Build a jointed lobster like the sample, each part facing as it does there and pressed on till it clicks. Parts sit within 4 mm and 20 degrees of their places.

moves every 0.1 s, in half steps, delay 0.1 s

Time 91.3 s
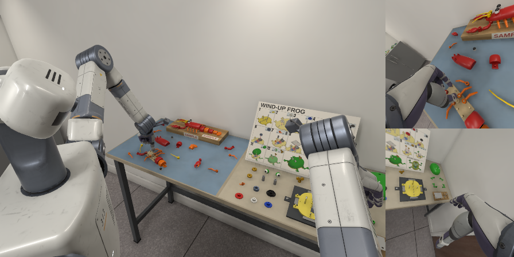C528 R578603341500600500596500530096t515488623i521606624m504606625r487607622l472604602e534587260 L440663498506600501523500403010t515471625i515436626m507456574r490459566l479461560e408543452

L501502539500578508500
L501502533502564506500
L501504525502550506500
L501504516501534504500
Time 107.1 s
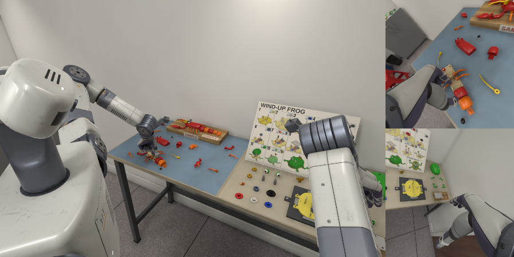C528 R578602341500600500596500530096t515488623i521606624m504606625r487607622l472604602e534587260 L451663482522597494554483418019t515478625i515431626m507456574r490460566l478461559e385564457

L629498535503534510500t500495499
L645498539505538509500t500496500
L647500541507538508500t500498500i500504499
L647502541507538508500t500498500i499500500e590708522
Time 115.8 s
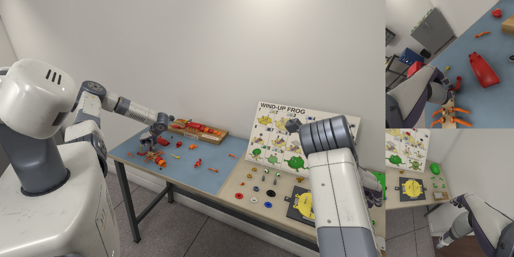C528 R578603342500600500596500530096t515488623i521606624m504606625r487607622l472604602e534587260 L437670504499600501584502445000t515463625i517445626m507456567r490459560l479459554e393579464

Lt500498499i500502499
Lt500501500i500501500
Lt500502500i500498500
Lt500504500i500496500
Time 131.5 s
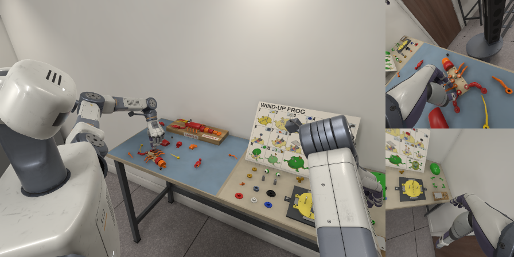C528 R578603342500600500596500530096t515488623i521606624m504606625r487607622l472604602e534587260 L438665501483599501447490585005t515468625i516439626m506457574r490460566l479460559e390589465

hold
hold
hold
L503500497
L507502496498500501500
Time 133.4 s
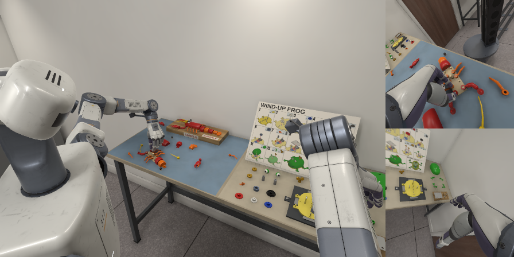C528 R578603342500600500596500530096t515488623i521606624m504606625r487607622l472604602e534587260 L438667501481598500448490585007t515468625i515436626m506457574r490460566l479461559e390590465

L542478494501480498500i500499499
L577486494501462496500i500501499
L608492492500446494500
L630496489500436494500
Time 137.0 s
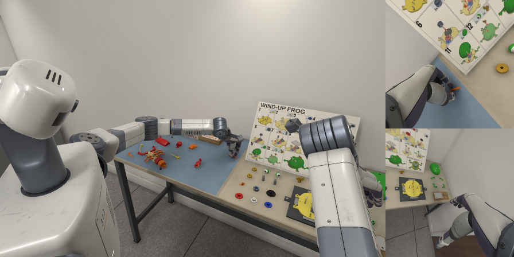C528 R578603342500600500596500530096t515488623i521606624m504606625r487607622l472604602e534587260 L546671485500600500429500430001t515465625i516440626m506457574r490460566l479461559e445616462

Lt500495500i501505500
Lt500495500i500506500
Lt500497499i500503499
Lt501494497i501507497m500500498r500500498l500499498
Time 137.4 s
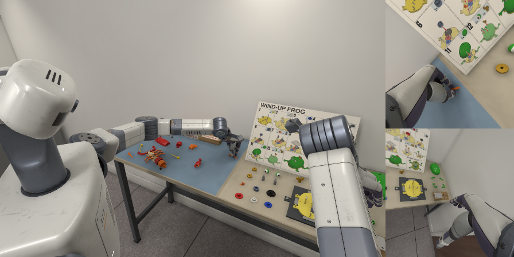C528 R578603342500600500596500530096t515488623i521606624m504606625r487607622l472604602e534587260 L546670485500600500429500430000t515462625i516444627m506457574r490460566l479461559e445616462

L500500500m500500497r500500497l501500497
L500494500t501491498i501508498m500500497l501500497
L500488500m500500497r500500497l501499498
L500480500m500500497r500500497l500499498
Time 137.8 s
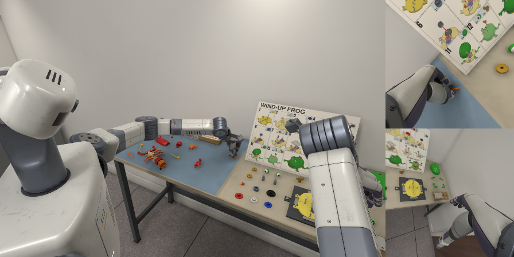C528 R578603342500600500596500530096t515488623i521606624m504606625r487607622l472604602e534587260 L546669485500600500429500430000t515461625i516444626m506457570r490460562l479460556e445616462

L500478500
L500482500m500500497r500499498l500499498
hold
hold
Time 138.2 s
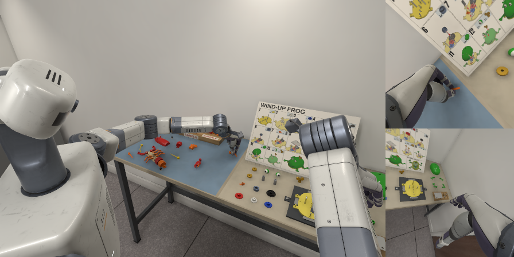C528 R578603342500600500596500530096t515488623i521606624m504606625r487607622l472604602e534587260 L546666485500600500429500430000t515461625i516444626m506457567r491459560l479459554e445615462

hold
L485482500500494500500
L463464500500486500500
L426462503500472500500e438474522
L393476504500460500500
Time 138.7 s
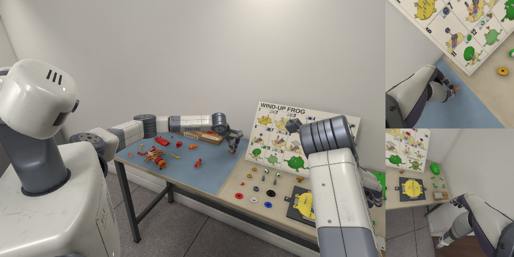C528 R578603342500600500596500530096t515488623i521606624m504606625r487607622l472604602e534587260 L542662485500600500433500426000t515461625i516444626m506457567r491459560l479459554e440613465

L372492504500450500500
L366498504500448500500
L364500504500446500500
L366500504500446500500
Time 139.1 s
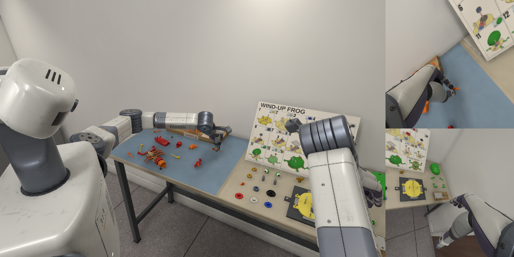C528 R578603342500600500596500530096t515488623i521606624m504606625r487607622l472604602e534587260 L518660486501600501459501409000t515461625i516444626m506457567r491459560l479459554e422608468

L361500503499446502500
L363502502499446502500
L362502505499446502500
L364502504501446502500
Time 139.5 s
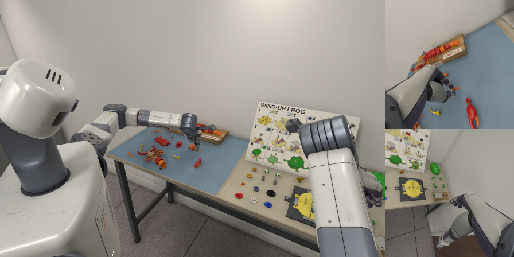C528 R578603342500600500596500530096t515488623i521606624m504606625r487607622l472604602e534587260 L490660487501600501497501400000t515461625i516444626m506457567r491459560l479459554e406601468

L364500504501446502500
L368502503500448500500
L380508504498452501500
L395516503498460501500e449464482
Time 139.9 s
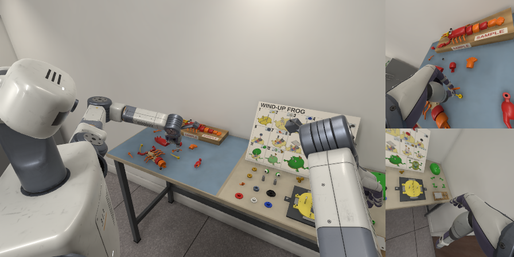C528 R578603342500600500596500530096t515488623i521606624m504606625r487607622l472604602e534587260 L468660488501600502526501404000t515461625i516444626m506457567r491459560l479459554e392591466

L428528502499472502500
L454534501499482502500
L479528500
L492514500500496500500
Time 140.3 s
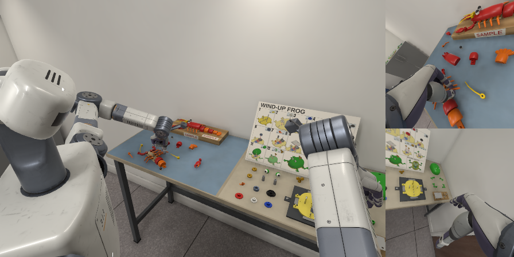C528 R578603342500600500596500530096t515488623i521606624m504606625r487607622l472604602e534587260 L455665489500600501543501410000t515461625i516444626m506457567r491459560l479459554e388589464

hold
hold
hold
L502498499501500502500
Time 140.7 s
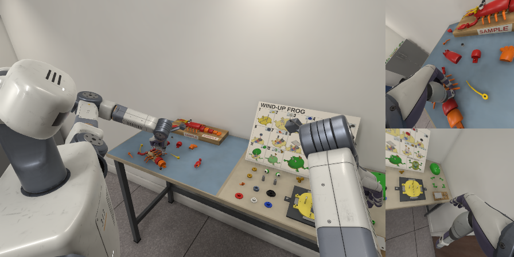C528 R578603342500600500596500530096t515488623i521606624m504606625r487607622l472604602e534587260 L454666489500600501544501410000t515461625i516444626m506457567r491459560l479459554e388589464

L504498499501498502500
L504500499
L502504499
L500506500
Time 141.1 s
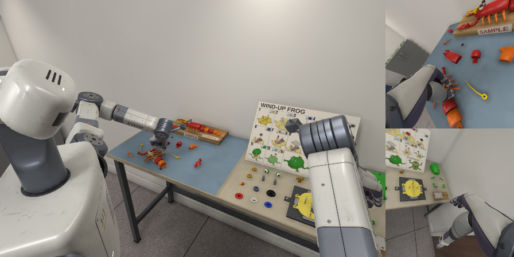C528 R578603342500600500596500530096t515488623i521606624m504606625r487607622l472604602e534587260 L455666489499600501544502410000t515461625i516444626m506457567r491459560l479459554e389589464

L500506500
L499504498
L499504498
L498504499
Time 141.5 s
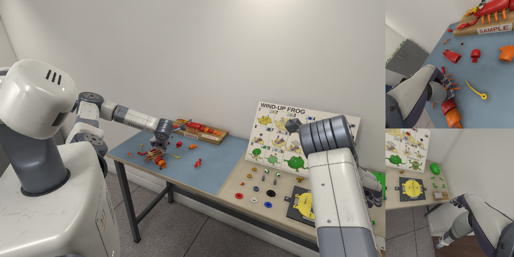C528 R578603342500600500596500530096t515488623i521606624m504606625r487607622l472604602e534587260 L455667488499600501544502410000t515461625i516444626m506457567r491459560l479459554e389590464

hold
L498502501
L500502500
hold
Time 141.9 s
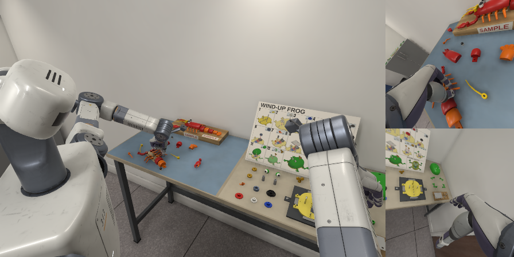C528 R578603342500600500596500530096t515488623i521606624m504606625r487607622l472604602e534587260 L454668488499600501544502410000t515461625i516444626m506457567r491459560l479459554e389589464

hold
hold
Lt501496499i501504499
Lt500501500i500501500
Lt500502500i500498500
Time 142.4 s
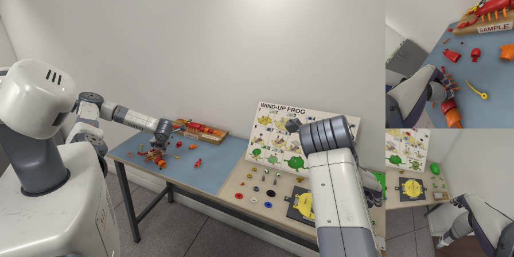C528 R578603342500600500596500530096t515488623i521606624m504606625r487607622l472604602e534587260 L454668488499600501544502410000t515462625i516443627m506457567r491459560l479459554e389590464

Lt500504500i499496500
Lt500505499i499494499m500500502r500500502l500501501
Lt500504499i499496499m500501503l500501502
Lt500501499i500499499m500501504l500500503
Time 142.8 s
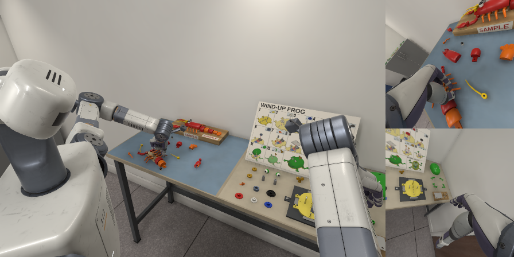C528 R578603342500600500596500530096t515488623i521606624m504606625r487607622l472604602e534587260 L454668488499600501544502410003t515467625i515439626m506457568r491459561l479460555e389590464

Li500501500m500501503r500500502l500500503
Lm500500502
Lm500500502r499500502l500500502
L500496500r499500502l500500501
L500490500m500499502
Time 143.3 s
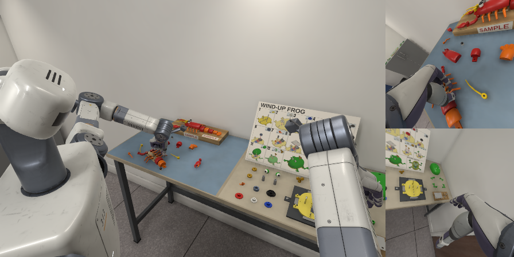C528 R578603342500600500596500530096t515488623i521606624m504606625r487607622l472604602e534587260 L454668488499600501544502410002t515466624i516440626m506458572r490459564l478460558e389590464

L500486500t500502500i500498500r500500502l500501501
L500484500
L497486497499490496500m500499501r500501501
L493492492494470487500
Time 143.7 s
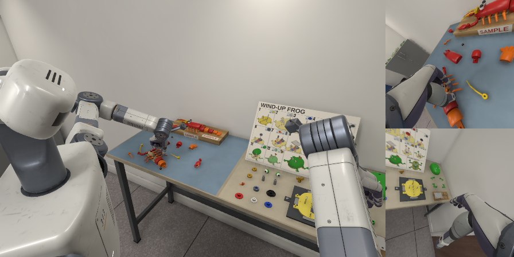C528 R578603342500600500596500530096t515488623i521606624m504606625r487607622l472604602e534587260 L454665488501600501548500412006t515468624i516438626m506456574r490460566l478461559e388589464

L490498486494454479500l501500500
L487500485493446475500
L486500481495446474500
L486500481497444474500
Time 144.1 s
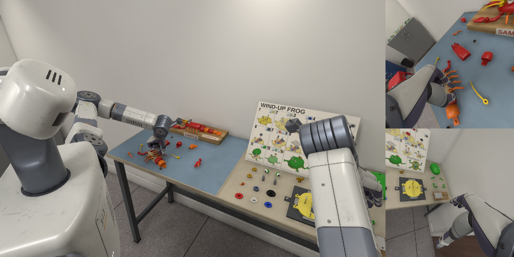C528 R578603342500600500596500530096t515488623i521606624m504606625r487607622l472604602e534587260 L453665485515599499571489430006t515468624i516438626m507456574r490460566l479461559e386587463

L489502484500456479500
L493500492500474487500
hold
hold
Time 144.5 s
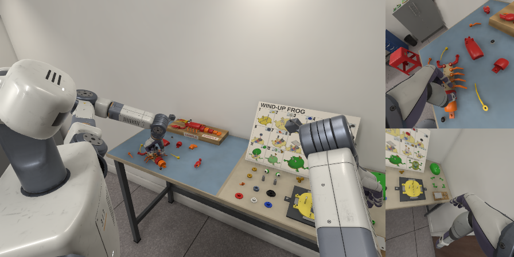C528 R578603342500600500596500530096t515488623i521606624m504606625r487607622l472604602e534587260 L452665483524597503582481446006t515468624i516438626m507456574r490460566l479461559e384586462

hold
L500510500
L500520500498502501500
L499526498
L500524500
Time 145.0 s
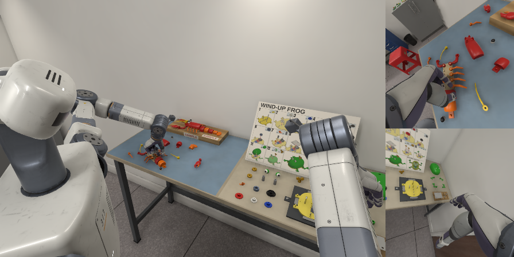C528 R578603342500600500596500530096t515488623i521606624m504606625r487607622l472604602e534587260 L452667483524597502582481446006t515468624i516438626m507456574r490460566l479461559e385586463

hold
hold
L503516497498500501500
Li499497501
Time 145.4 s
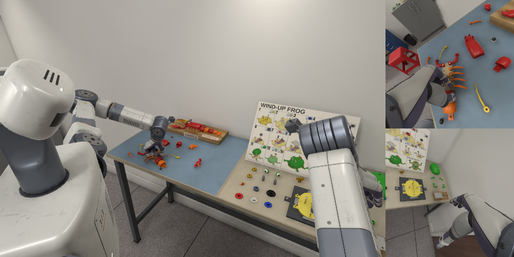C528 R578602341500600500596500530096t515488623i521606624m504606625r487607622l472604602e534587260 L451668484524597503582482446005t515468624i516441625m507456574r490460566l479461559e385586463

Li499496501
hold
L505508496t500499500i498495501
L503498497i498494502
L504488499
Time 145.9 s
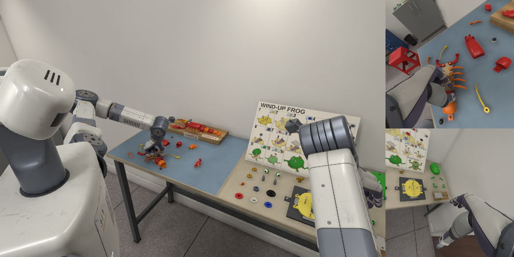C528 R578603341500600500596500530096t515488623i521606624m504606625r487607622l472604602e534587260 L451668483524597503582482446005t515468624i516440625m507456574r490460566l479461559e385587463

L502478499
L484476503498496501500t500503500i499496500
L456480505497490503500i500499499
L422488512492474509500i500500499
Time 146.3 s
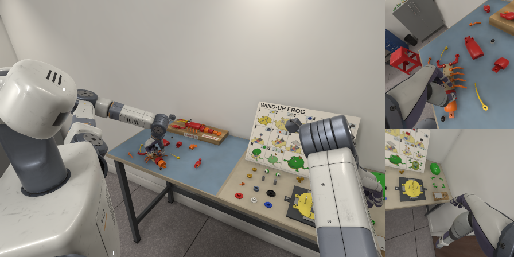C528 R578603342500600500596500530096t515488623i521606624m504606625r487607622l472604602e534587260 L450664484523597502583481447008t515469624i515435626m507456574r490460566l479461559e382584461

L398492515484450515500i500501499e467480480
L393496519475432522500
L401498518469420522500
L415502516466418518500
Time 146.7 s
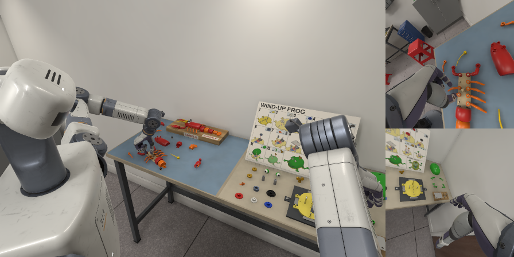C528 R578602341500600500596500530096t515488623i521606624m504606625r487607622l472604602e534587260 L432663486513599497597486479009t515470624i515436625m507456574r490460566l479461559e378582459

L425502515464414513500
L435502513464418506500
L445502512467426501500
L457504508473438500500
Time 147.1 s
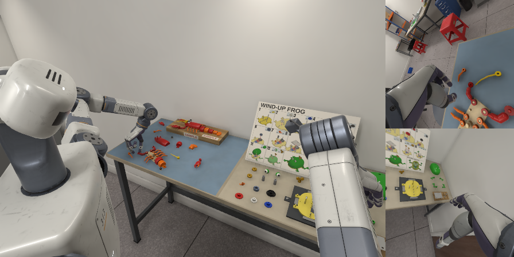C528 R578603342500600500596500530096t515488623i521606624m504606625r487607622l472604602e534587260 L418663489512597481594495535009t515470624i515436625m507456574r490460566l479461559e379582459

L469504507479452498500
L480504504485468498500
L490502501493484498500
hold
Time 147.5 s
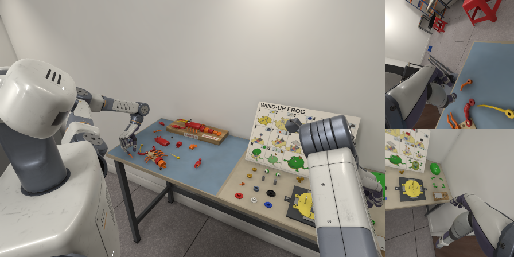C528 R578603342500600500596500530096t515488623i521606624m504606625r487607622l472604602e534587260 L413663490521594472579501561009t515470624i515436625m507456574r490460566l479461559e379583460

hold
hold
L491512511
L483522520
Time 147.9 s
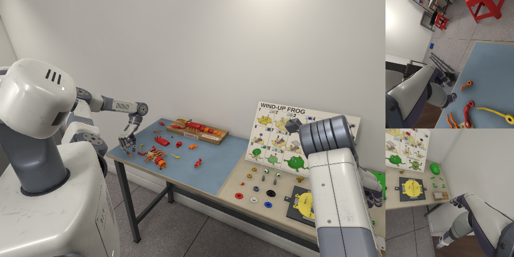C528 R578603342500600500596500530096t515488623i521606624m504606625r487607622l472604602e534587260 L412663490521594473579500561009t515470624i515436625m507456574r490460566l479461559e379583460

L481530520
L487530514
L495526506
L499518502
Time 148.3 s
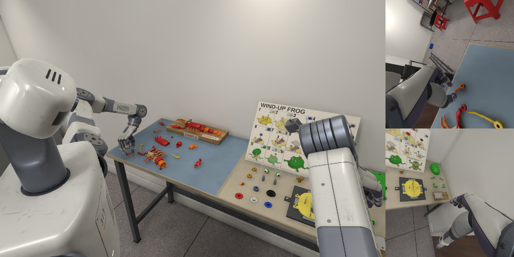C528 R578603342500600500596500530096t515488623i521606624m504606625r487607622l472604602e534587260 L409669493521594473579500561009t515470624i515436625m507456574r490460566l479461559e382585461

L500510500
hold
hold
Lt500496500i500504500
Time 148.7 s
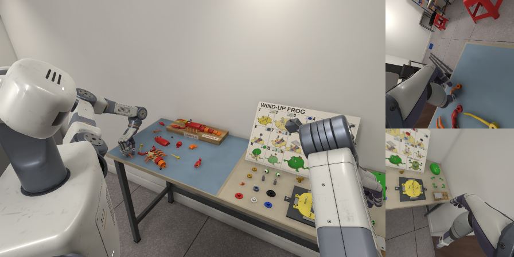C528 R578603342500600500596500530096t515488623i521606624m504606625r487607622l472604602e534587260 L409671493521594473579500561009t515470624i515436625m507456574r490460566l479461559e382585461

hold
Lt500496500
Lt500496500i500504500
Lt500496500i500504500
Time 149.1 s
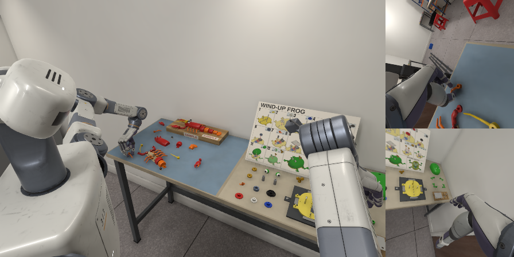C528 R578603342500600500596500530096t515488623i521606624m504606625r487607622l472604602e534587260 L409671493521594473579500561003t515466624i516440625m507456574r490460566l479461559e382585461

Lt500496500i500504500
Lt500496500i501504500
Lt500496500i501504500
Lt500499499i500502499
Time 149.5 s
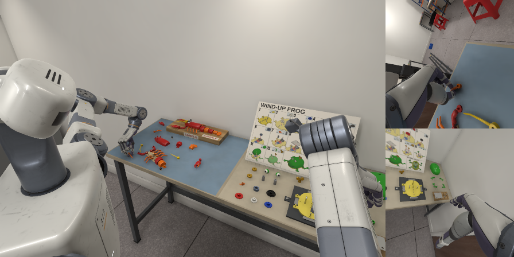C528 R578603342500600500596500530096t515488623i521606624m504606625r487607622l472604602e534587260 L409671493521594473579500561000t515462624i516443626m507456574r490460566l479461559e382585461

Lt501495498i501505498m500500497r500499498l500500499
L500500500r500500497l500500497
L500494500t501494498i501505498m500500497
L500488500m500500497r500500497
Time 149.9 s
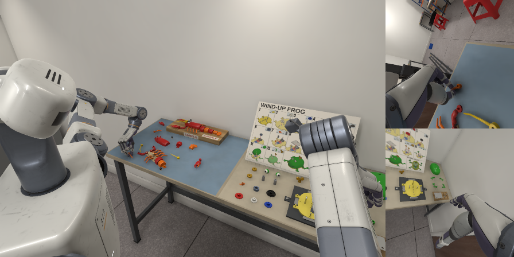C528 R578603342500600500596500530096t515488623i521606624m504606625r487607622l472604602e534587260 L409670493521594473579500561000t515462624i517444625m507456572r490460564l478461557e382585461

L500480500t500495499m500500497r500500497l501499498e488500493
L500478500m500500497l501499498
L500484500
Lm500500498r500499498l500499498
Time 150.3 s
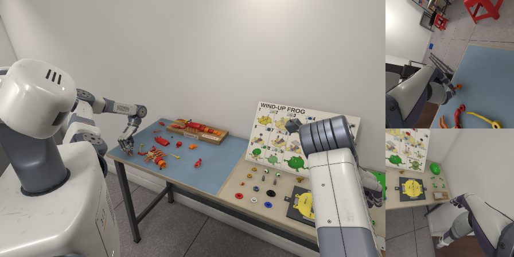C528 R578603342500600500596500530096t515488623i521606624m504606625r487607622l472604602e534587260 L409667493521594473579500561000t515462624i516444625m507456568r490460561l479460555e380585460

hold
L500500500
hold
L507494496500506500500
L520486490500520500500
